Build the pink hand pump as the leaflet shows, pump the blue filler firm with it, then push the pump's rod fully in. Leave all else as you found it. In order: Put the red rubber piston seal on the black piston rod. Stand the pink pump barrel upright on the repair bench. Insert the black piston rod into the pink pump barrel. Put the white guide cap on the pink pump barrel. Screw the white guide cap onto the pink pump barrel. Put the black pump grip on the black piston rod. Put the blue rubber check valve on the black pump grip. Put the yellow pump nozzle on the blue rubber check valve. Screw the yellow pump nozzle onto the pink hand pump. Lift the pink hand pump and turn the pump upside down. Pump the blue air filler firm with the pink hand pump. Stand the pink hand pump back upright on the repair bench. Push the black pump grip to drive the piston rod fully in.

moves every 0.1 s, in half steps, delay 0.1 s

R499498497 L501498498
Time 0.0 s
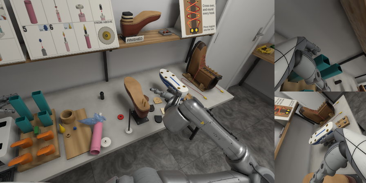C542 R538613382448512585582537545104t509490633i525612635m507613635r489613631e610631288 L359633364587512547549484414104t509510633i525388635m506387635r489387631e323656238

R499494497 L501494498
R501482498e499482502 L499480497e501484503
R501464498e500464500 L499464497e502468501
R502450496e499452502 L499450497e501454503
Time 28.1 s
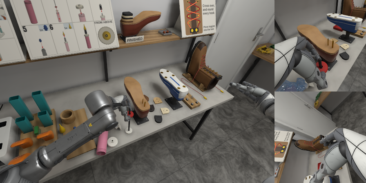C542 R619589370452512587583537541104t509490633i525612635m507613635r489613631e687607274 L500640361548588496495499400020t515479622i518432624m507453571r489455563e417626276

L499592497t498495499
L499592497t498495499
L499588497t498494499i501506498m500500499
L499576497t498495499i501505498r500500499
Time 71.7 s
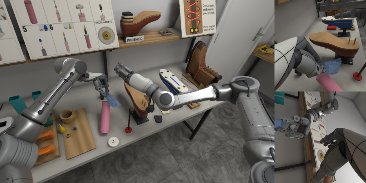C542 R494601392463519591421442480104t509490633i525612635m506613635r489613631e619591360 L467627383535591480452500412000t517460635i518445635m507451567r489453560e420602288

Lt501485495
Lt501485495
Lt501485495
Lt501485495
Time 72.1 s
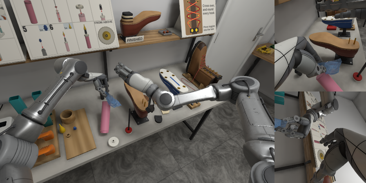C542 R494601392463519591421442480104t509490633i525612635m506613635r489613631e619591360 L467627383535591480452500412000t517460635i518445635m507451567r489453560e420602288

Lt501485495
Lt501485495
Lt501485495
Lt501485495
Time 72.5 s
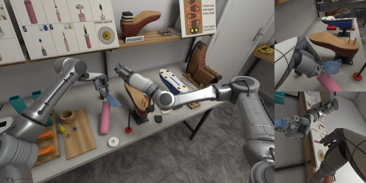C542 R494601392463519591421442480104t509490633i525612635m506613635r489613631e619591360 L467627383535591480452500412000t517460635i518445635m507451567r489453560e420602288

Lt501485495
Rt500501500i500499500m500499500r500499500 Lt501485495
R494502489t501504501i500496501m500495500r500495500 Lt501485495
R489506477499502497500t501507500i500493500m500492500r500492500 Lt501485495
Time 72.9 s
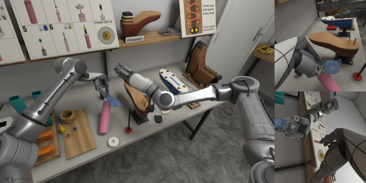C542 R494601392463519591421442480104t509490633i525612635m506613635r489613631e619591360 L467627383535591480452500412000t517460635i518445635m507451567r489453560e420602288

R478516457497506496500t501509500i500491500m500490500r500490500 Lt501485495
R469526435496508494500t501506500i500494500m500499500r500495500 Lt501485495
R456538415495512491500t500512501i500494501m500496500r500495500e409530519 Lt501485495
R447546405492514489500t500502500i500498500r500498500e381534518 Lt501485495
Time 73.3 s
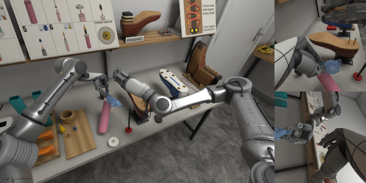C542 R490604384466521592419444483087t510500634i525602635m506603635r489603631e612594362 L467627383535591480452500412000t517460635i518445635m507451567r489453560e420602288

R439558408489514486500t500502500i500497500m500495500r500497500e370546510 Lt501485495
R437568418483514483500t500503500i500499500m500499500r500498500e368550500 Lt501485495
R434576434478516481500t501517500i500492501m500495500e368550489 Lt501485495
R433584449476518480500t500499500i500500499m500498500e375550479 Lt501485495
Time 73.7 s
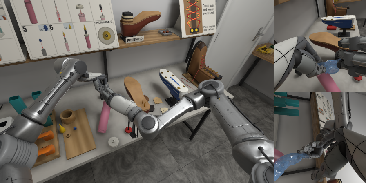C542 R479617367478531592413450496080t511504634i525599636m506600635r489600631e587602365 L467627383536591480452500412000t517460635i518445635m507451567r489453560e420602288

R431592463472522480500i500501499e384554470 Lt501485495
R430594474471524482500e392554463 Lt501485495
R435588483472524485500e407552459 Lt501485495
R443578489475522488500e424546460 Lt501485495
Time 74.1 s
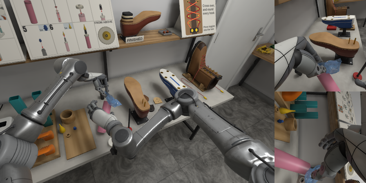C542 R465636359497550586408464518078t511504634i525598635m506598635r489599631e562613359 L467627383536591480452500412000t517460635i518445635m507451567r489453560e420602288

R459558494479516493500e446532468 Lt501485495
R475536497486512496500 Lt501485495
R489514499 Lt501485495
Lt501485495
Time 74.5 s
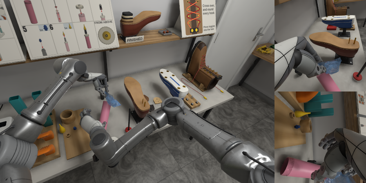C542 R456650357512562578410475534079t511503634i525598635m506598635r489599631e550620352 L467627383536591480452500412000t517460635i518445635m507451567r489453560e420602288

Lt501485495
Lt501485495
Lt501485495
Lt501485495
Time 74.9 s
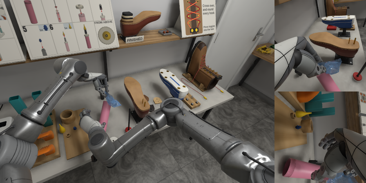C542 R456651357512562577410475535079t511503634i525598635m506598635r489599631e549621352 L467627383536591480452500412000t517460635i518445635m507451567r489453560e420602288

R502498501 Lt501485495
R504498502 Lt501485495
Lt501485495
Lt501485495
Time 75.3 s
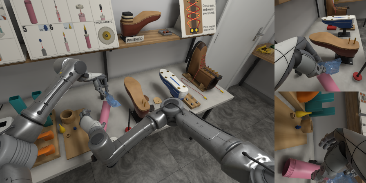C542 R456651357512562577410475535079t511503634i525598635m506598635r489599631e549621352 L467627383536591480452500412000t517460635i518445635m507451567r489453560e420602288

Lt501485495
Lt501485495
Lt501485495
Lt501485495
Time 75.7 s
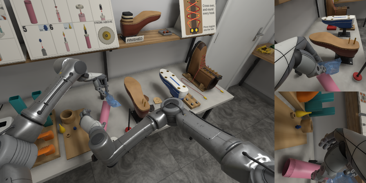C542 R456651357512562577410475535079t511503634i525598635m506598635r489599631e549621352 L467627383536591480452500412000t517460635i518445635m507451567r489453560e420602288

Lt501485495
Lt501485495
Lt501485495
Lt501485495
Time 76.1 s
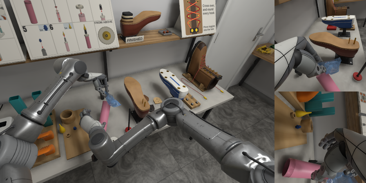C542 R456651357512562577410475535079t511503634i525598635m506598635r489599631e549621352 L467627383536591480452500412000t517460635i518445635m507451567r489453560e420602288

Lt501485495
Lt501485495
Lt501485495
Lt501485495
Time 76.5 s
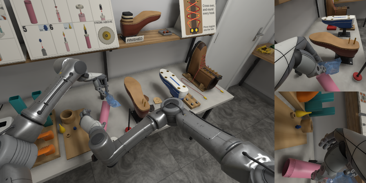C542 R456651357512562577410475535079t511503634i525598635m506598635r489599631e549621352 L467627383536591480452500412000t517460635i518445635m507451567r489453560e420602288

Lt501485495
Lt501485495
Lt501485495
Lt501485495
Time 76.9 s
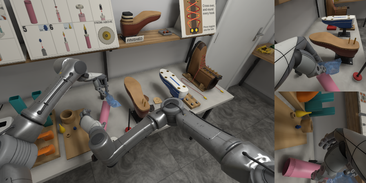C542 R456651357512562577410475535079t511503634i525598635m506598635r489599631e549621352 L467627383536591480452500412000t517460635i518445635m507451567r489453560e420602288

Lt501485495
Lt501485495
Lt501485495
Lt501485495
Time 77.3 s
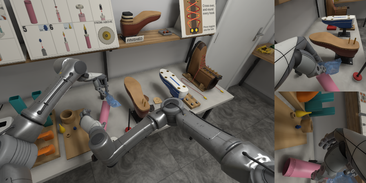C542 R456651357512562577410475535079t511503634i525598635m506598635r489599631e549621352 L467627383536591480452500412000t517460635i518445635m507451567r489453560e420602288

Lt501485495
Lt501485495
Lt501485495
Lt501485495
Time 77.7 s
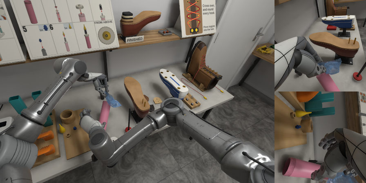C542 R456651357512562577410475535079t511503634i525598635m506598635r489599631e549621352 L467627383536591480452500412000t517460635i518445635m507451567r489453560e420602288

Lt501485495
Lt501485495
Lt501485495
Lt501485495
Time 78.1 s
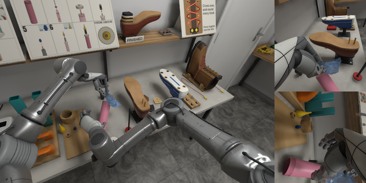C542 R456651357512562577410475535079t511503634i525598635m506598635r489599631e549621352 L467627383536591480452500412000t517460635i518445635m507451567r489453560e420602288

Lt501485495
Lt501485495
Lt501485495
Lt501485495
